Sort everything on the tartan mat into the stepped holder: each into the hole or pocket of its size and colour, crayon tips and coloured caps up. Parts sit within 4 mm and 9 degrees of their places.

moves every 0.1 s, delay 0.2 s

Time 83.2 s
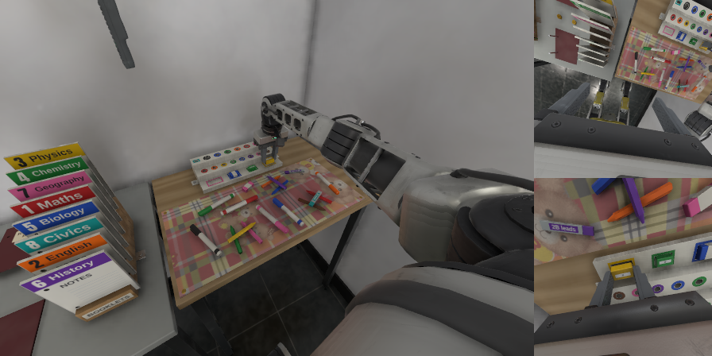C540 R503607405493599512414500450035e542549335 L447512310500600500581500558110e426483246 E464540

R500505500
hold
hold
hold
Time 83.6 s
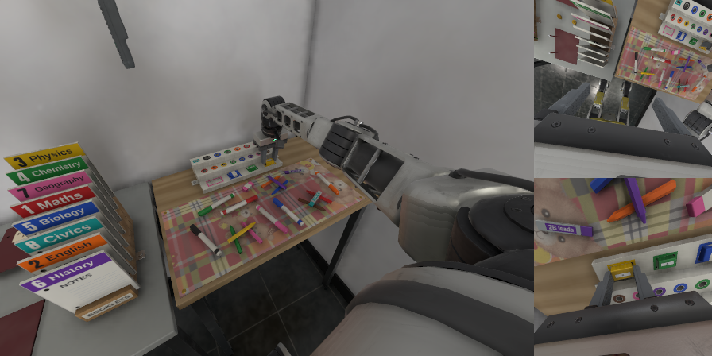C540 R503609405493599512414500450035e541550335 L447512310500600500581500558110e426483246 E464540

R500500500500500501511
hold
hold
hold
R500495498
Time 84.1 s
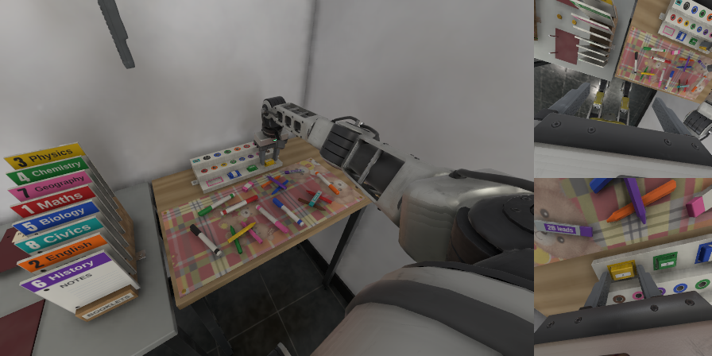C540 R503609405492599512414500450046e542550335 L447512310500600500581500558110e426483246 E464540

R500485496
R496477488500496500500
R489472476499490500500
R482477464499486499500e520504498
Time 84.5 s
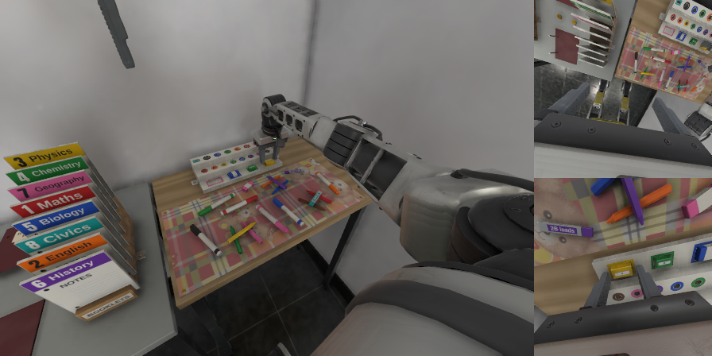C540 R503604404492599513414500449046e546549335 L447512310500600500581500558110e426483246 E464540

R474487455500482499500e516509496
R472498453500481500500
R474506457499482501500
R479513466499486500500
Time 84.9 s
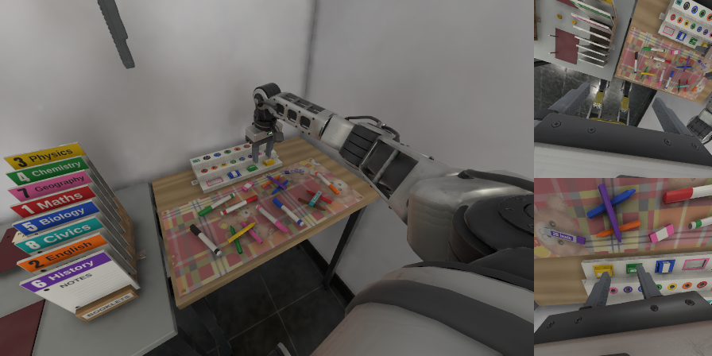C540 R494596387491599511428501430046e554552334 L447512310500600500581500558110e425483246 E464540

R485516476499490500500
R491515485499494500500
R496512493
R498507498
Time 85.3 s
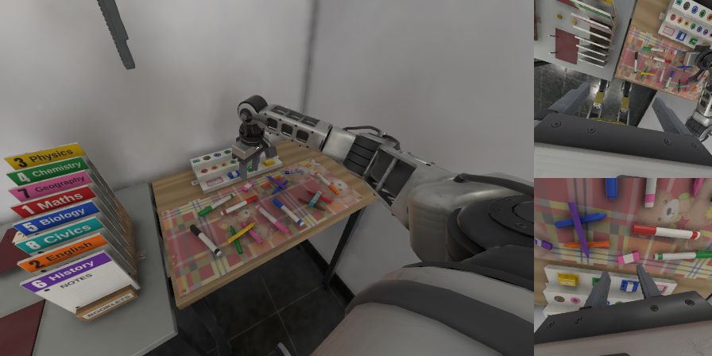C540 R486602374489599508442500418046e554556333 L447512310500600500581500558110e425483246 E464540

R500503500
hold
hold
hold
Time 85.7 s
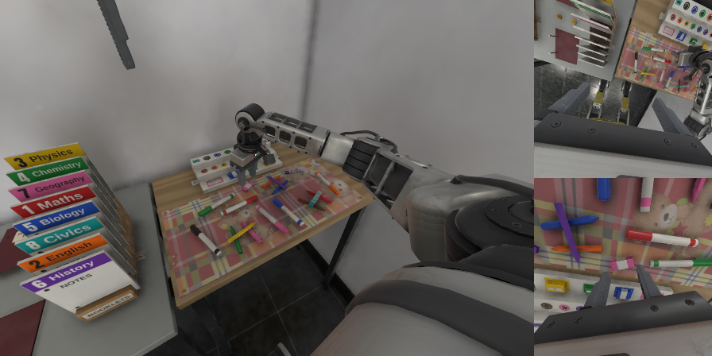C540 R486605373489599508443500418046e554557333 L447512310500600500581500558110e425483246 E464540

R500500500500500500512
hold
hold
hold
R500502500
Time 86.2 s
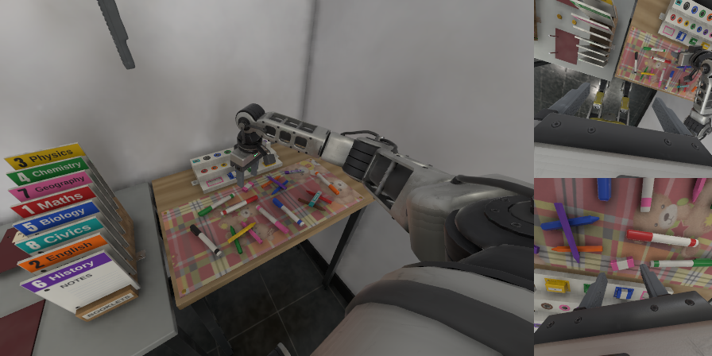C540 R486605373489599508443500418058e554557333 L447512310500600500581500558110e425483246 E464540

R500504500
R499508500
R499513500
R500514500
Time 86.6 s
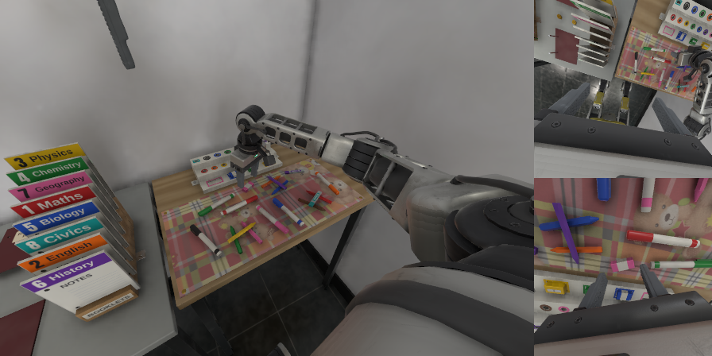C540 R485606373489599508443500418058e554558332 L447512310500600500581500558110e425483246 E464540

R500512500
R500508500
hold
hold
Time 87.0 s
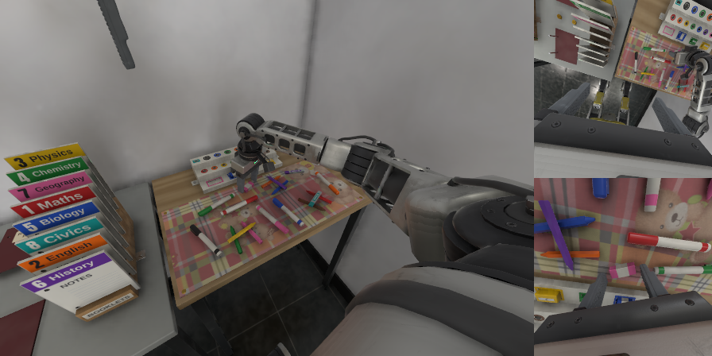C540 R485612373489599508443500418058e553559332 L447512310500600500581500558110e425483246 E464540

hold
R500500500500500500482
hold
hold
hold
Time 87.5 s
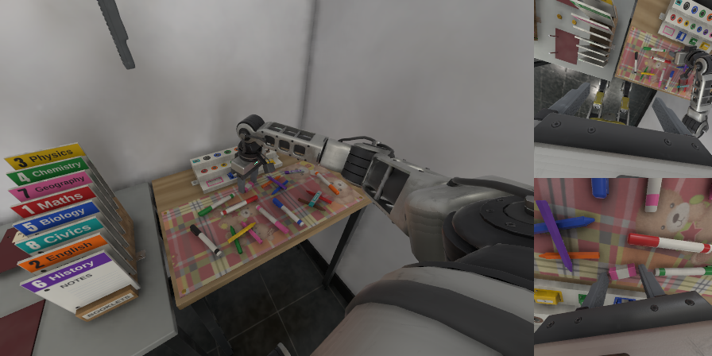C540 R485612373489599508443500418043e554559332 L447512310500600500581500558110e425483246 E464540

R499495500500500500496
R498487500500501500500
R491479501500504500500
R481476503500509500500
R469479505500514500500
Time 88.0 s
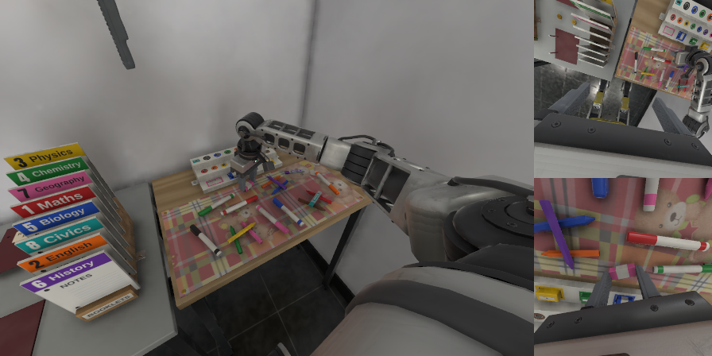C540 R484607373489599508441500419043e552558333 L447512310500600500581500558110e425483246 E464540

R459486508500518500500
R457495508500519500500
R461504507500518500500
R469510506501514500500
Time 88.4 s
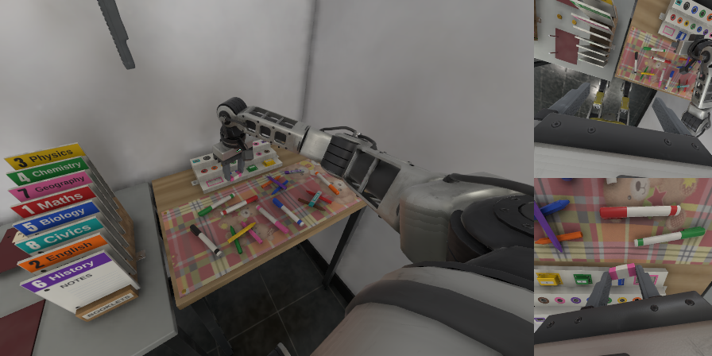C540 R470600376491599509425499433043e534554333 L447512310500600500581500558110e425483246 E464540

R478513504501509500500
R487513502501506500500
R494510501
R498506501
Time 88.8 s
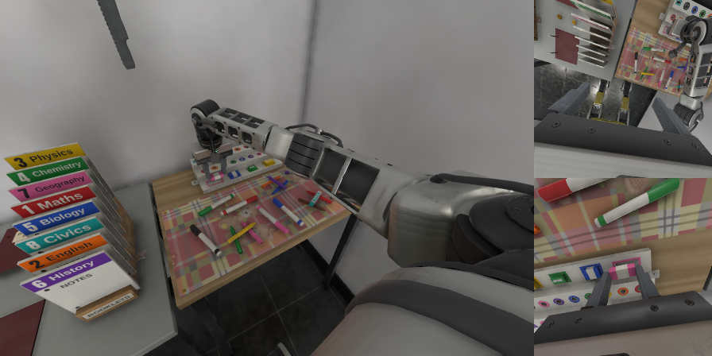C540 R458605378493599511414500449043e520552330 L447512310500600500581500558110e425483246 E464540

hold
hold
hold
R500501500
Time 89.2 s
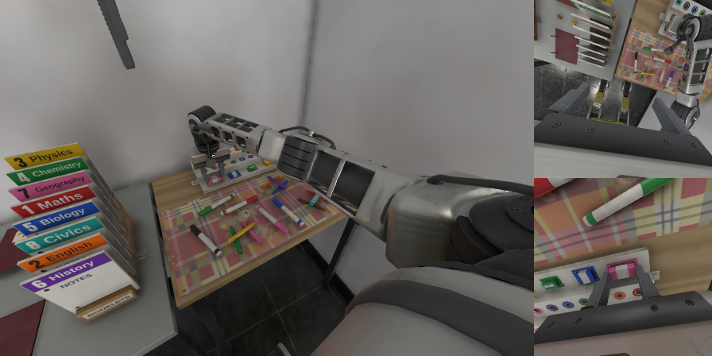C540 R457607378493599512414500450043e519553329 L447512310500600500581500558110e425483246 E464540

R499502499
R499503499
R500504499
R500505500
R500504500
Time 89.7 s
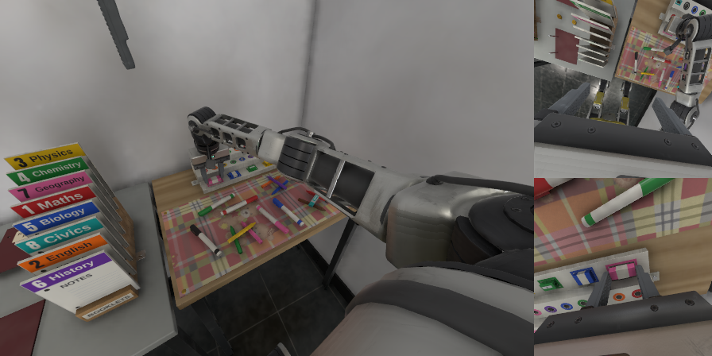C540 R457608378493599512414500450043e519553329 L447512310500600500581500558110e425483246 E464540

R500502500
hold
hold
hold
R500500500500500500511
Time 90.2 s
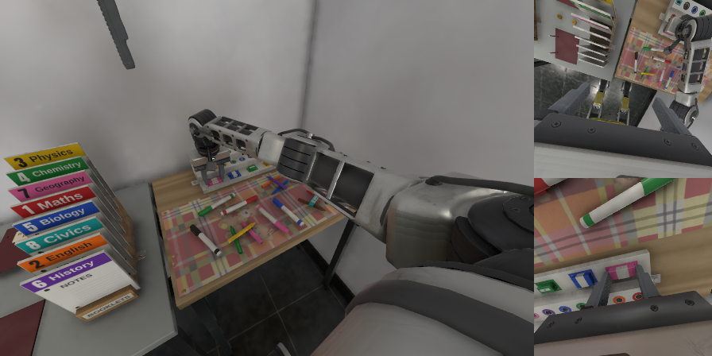C540 R457609378493599512414500450043e519554329 L447512310500600500581500558110e425483246 E464540

hold
hold
hold
R502495500
R505486499500498499500
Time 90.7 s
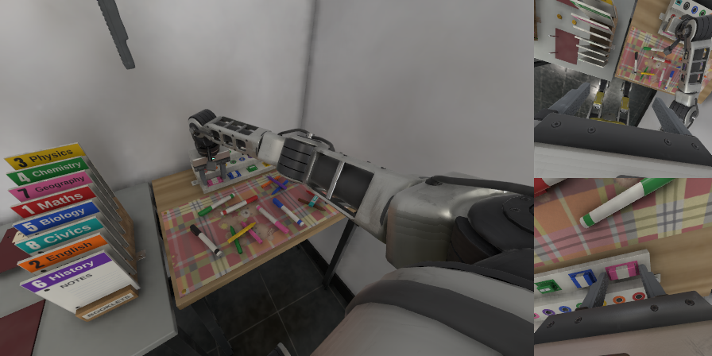C540 R457609378493599512414500450054e519554329 L447512310500600500581500558110e425483246 E464540

R514479501500493496500
R527477505500487492500
R538480508499481488500
R545486510498476485500
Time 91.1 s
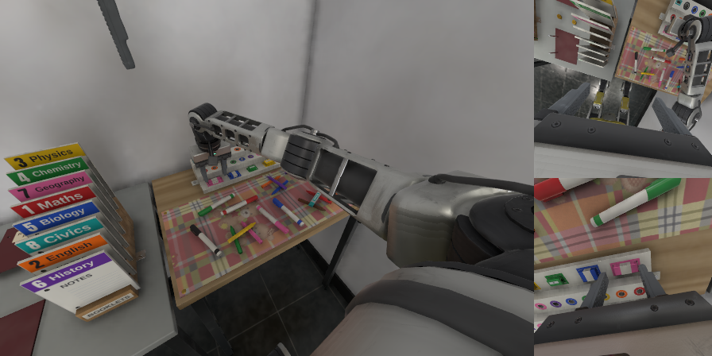C540 R461603378496599512418504443054e524551332 L447512310500600500581500558110e425483246 E464540

R549491512497474484500
R551495513496474484500
R552498513495475485500
R552500513494475485500
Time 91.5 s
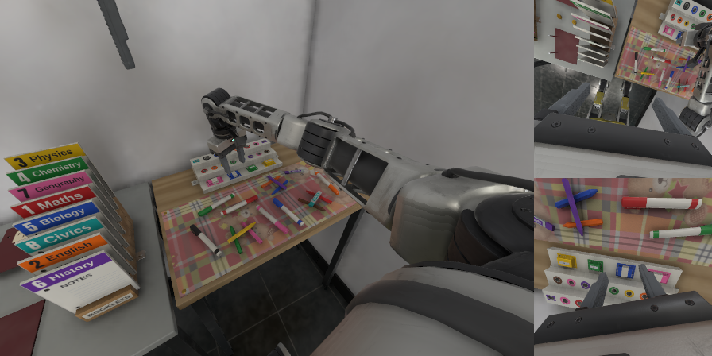C540 R481597383515598511445517418054e533547335 L447512310500600500581500558110e425483246 E464540

R551503513492475484500
R550505514491476484500
R547507513490477486500
R542509511490480487500
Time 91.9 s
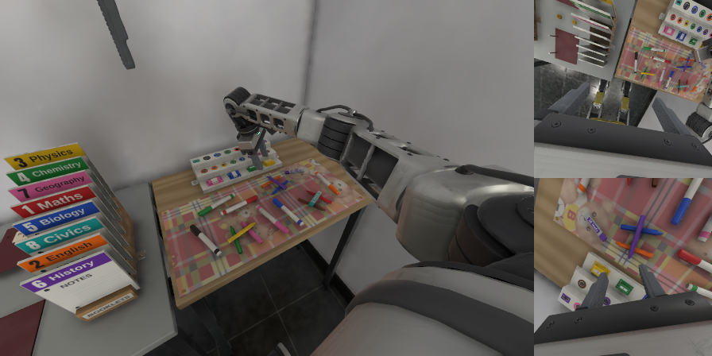C540 R504598389533594510484516403054e541545336 L447512310500600500581500558110e425483246 E464540

R534510509492484489500
R525512507494488492500
R516512504496493496500
R508510502498497498500
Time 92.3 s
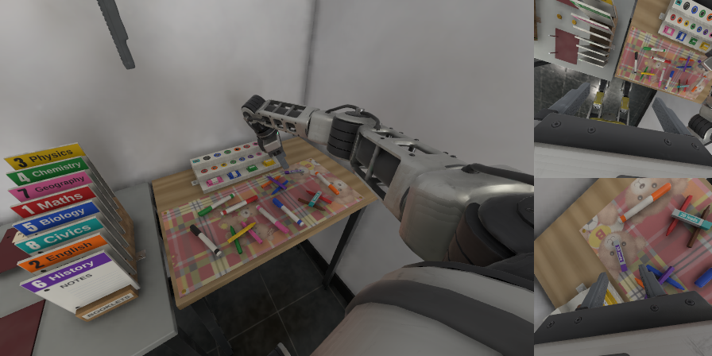C540 R522602394548587509515502401054e544546336 L447512310500600500581500558110e425483246 E464540

R503506501
hold
R499501500
hold
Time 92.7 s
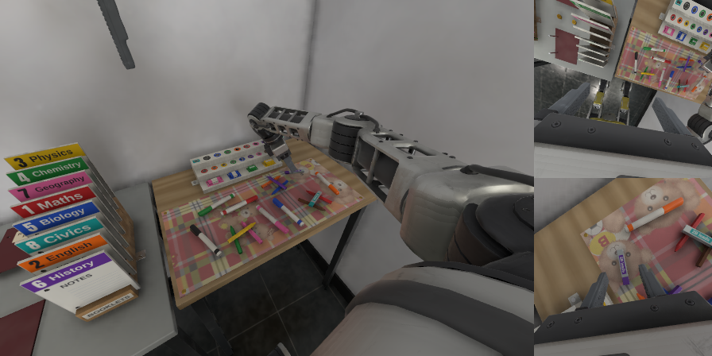C540 R524605394549587508518500402054e544547336 L447512310500600500581500558110e425483246 E464540

hold
R499507500500500500472
R499515500
R500517500
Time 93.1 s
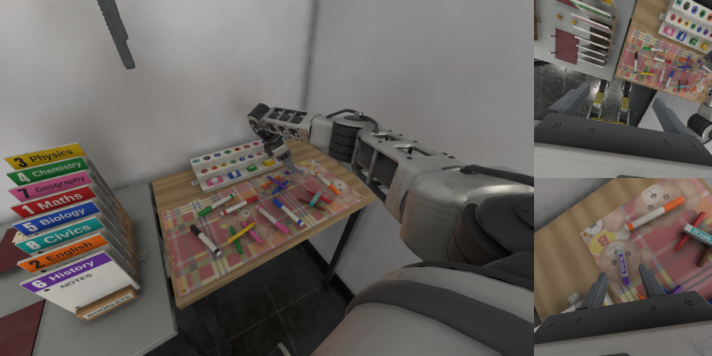C540 R524606394549587509518500402052e544547336 L447512310500600500581500558110e425483246 E464540

R500514500
R500508500
hold
hold
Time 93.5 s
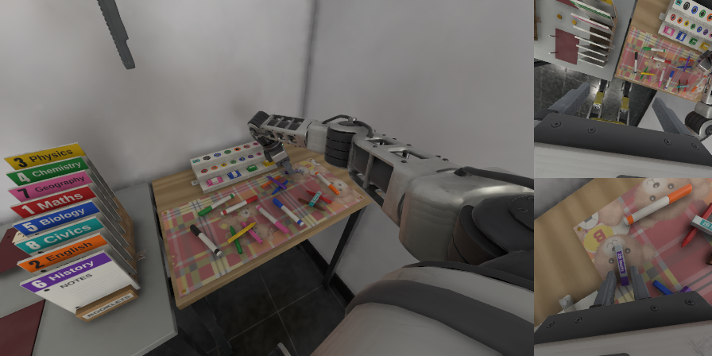C540 R524612394549587508518500402026e542550335 L447512310500600500581500558110e425483246 E464540

hold
R500500500500501500483
hold
hold
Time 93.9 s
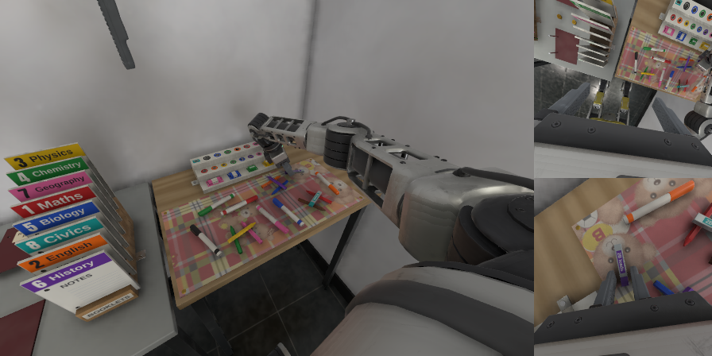C540 R524613394549587508517500401012e542550335 L447512310500600500581500558110e425483246 E464540

hold
R499495501501500501500
R499486502503501502500
R497478505507503505500
R493475509513507509500e521494501
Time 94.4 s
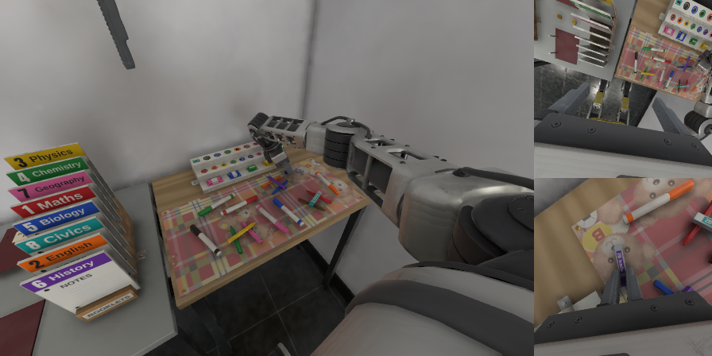C540 R524611395548587509517501401012e544549336 L447512310500600500581500558110e425483246 E464540

R490475512518511514500
R489477515521513518500
R488478517521514521500
R487481517520514522500
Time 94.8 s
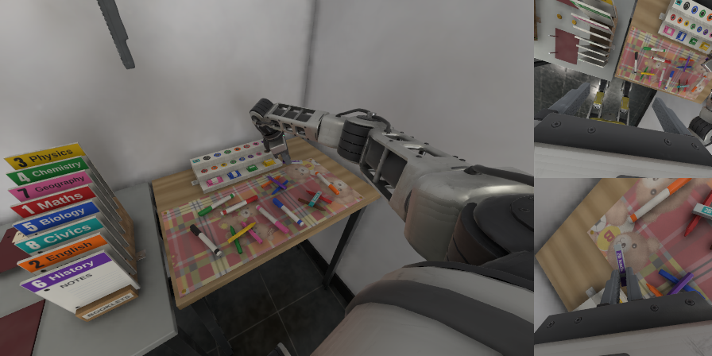C540 R520600399536590524502524403012e554546336 L447512310500600500581500558110e425483246 E464540

R487483517519514524500
R486484518518514525500
R487485519516514527500
R486486518514513528500
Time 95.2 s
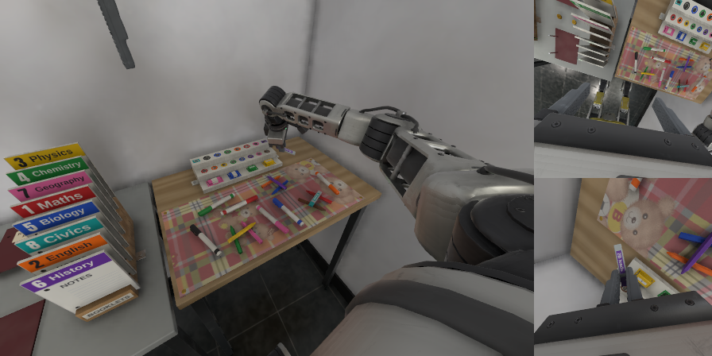C540 R514591408509587548465548420012e564546334 L447512310500600500581500558110e425483246 E464540

R486487518512512529500
R485488519511510530500
R486490519509509531500
R486491519508509532500
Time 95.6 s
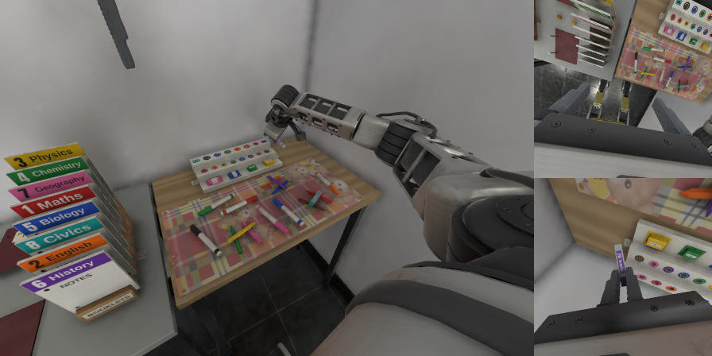C540 R508586415486577563435541436012e570549331 L447512310500600500581500558110e425483246 E464540

R487494519506507530500
R487497517504505527500
R489501515503503520500
R491506512502502511500
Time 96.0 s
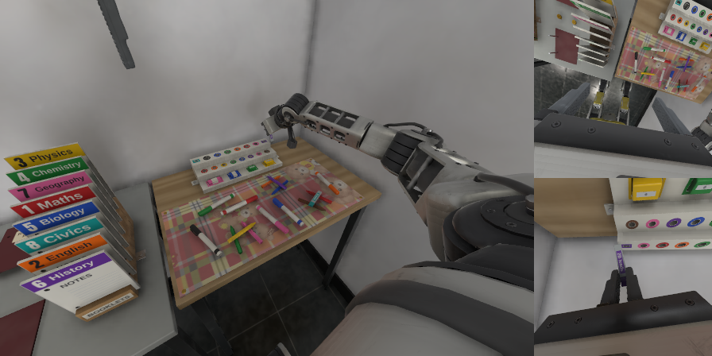C540 R502582423463558573416512448012e571554330 L447512310500600500581500558110e425483246 E464540

R494508508501501505500
R498507504
R500504501
hold
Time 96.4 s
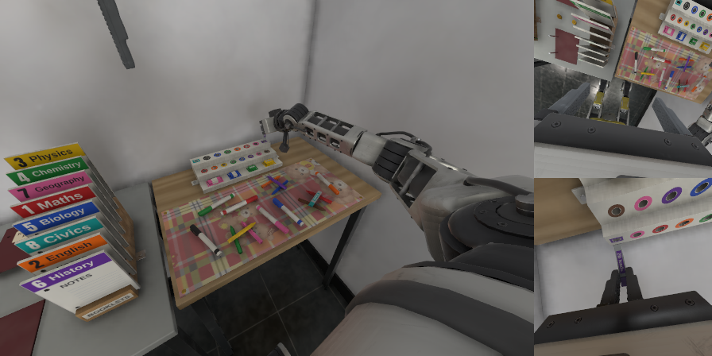C540 R499585427456549575413500450012e568556330 L447512310500600500581500558110e425483246 E464540

hold
R500501499
R500502499
hold
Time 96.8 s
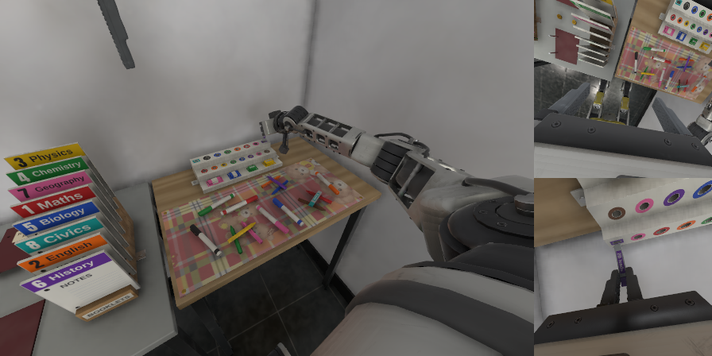C540 R499586427456549575413500450012e568557330 L447512310500600500581500558110e425483246 E464540

hold
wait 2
R499501501
R499503501
R500504500
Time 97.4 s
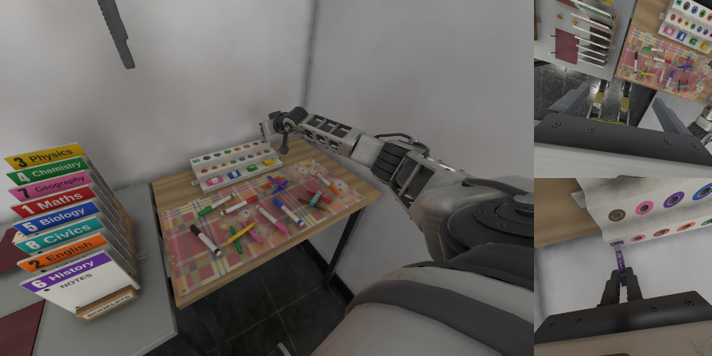C540 R499586427456550575413500450012e568557330 L447512310500600500581500558110e425483246 E464540

R500507500
R500510500
R500513500
R500514500
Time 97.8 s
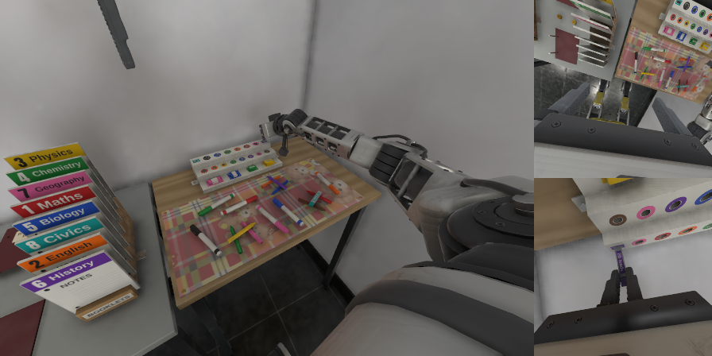C540 R499590428456550575413500450012e567558329 L447512310500600500581500558110e425483246 E464540

R500512500
R500509500
R500505500
hold
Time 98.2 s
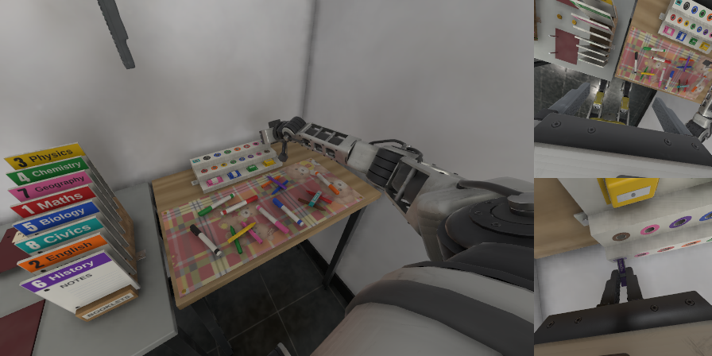C540 R499594428456550575413500450012e566560329 L447512310500600500581500558110e425483246 E464540

hold
R500500500500500500514
hold
hold
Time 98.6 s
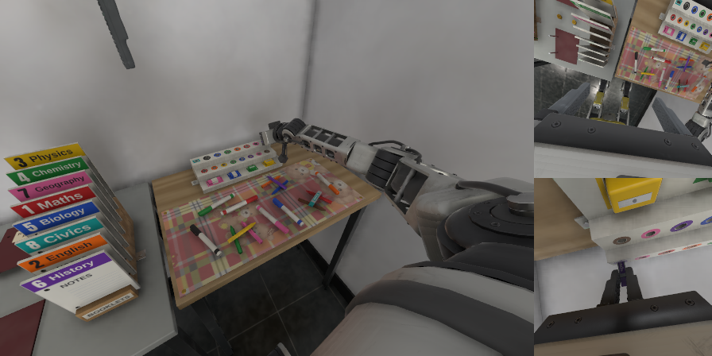C540 R499595428456549575413500450026e566560329 L447512310500600500581500558110e425483246 E464540

hold
R501499499
R505494492499500500500
R510491482498502500500
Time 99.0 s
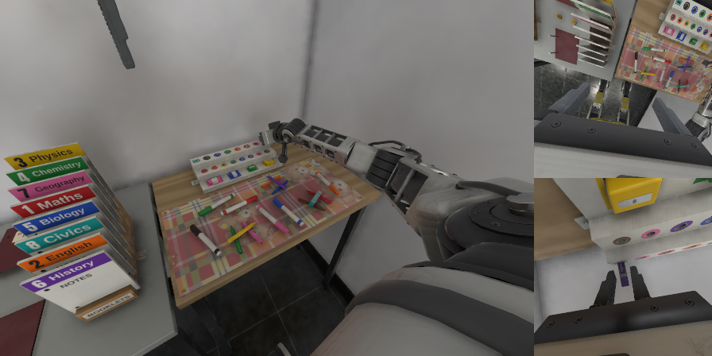C540 R499595427456549575413500450026e566560329 L447512310500600500581500558110e425483246 E464540

R517490471495507500500
R522491462491512500500
R526494455488517500500e531488489
R528498450486521501500
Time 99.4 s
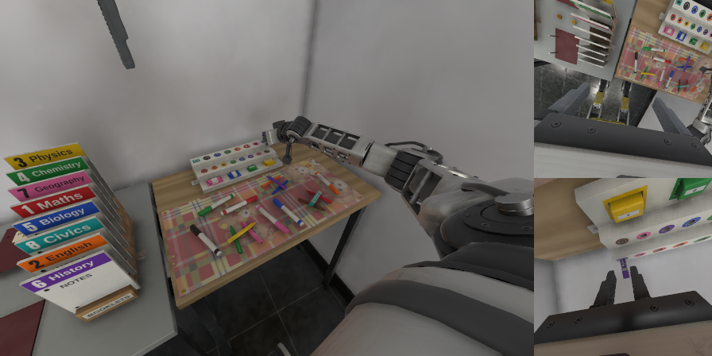C540 R507590413466557575408495462026e578558325 L447512310500600500581500558110e425483246 E464540

R529501448486523501500
R530503448487524500500
R530506448488525499500
R529508448489527499500
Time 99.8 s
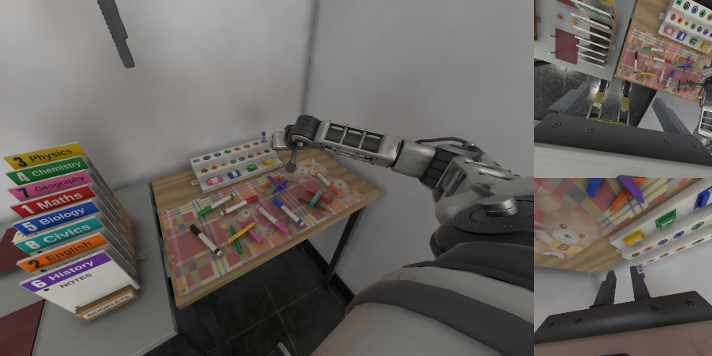C540 R518590393487569571401490492026e589553320 L447512310500600500581500558110e426483246 E464540

R529510449490528498500
R528512450491527498500
R525513455493525497500
R522514462494522497500
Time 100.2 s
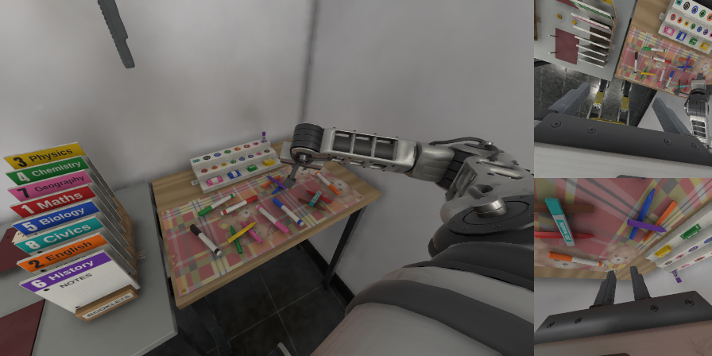C540 R532594369518579558407494536026e592552318 L447512310500600500581500558110e426483246 E464540

R517515471496517498500
R512516479497512498500e499504499
R506513487
R502509494499502499500
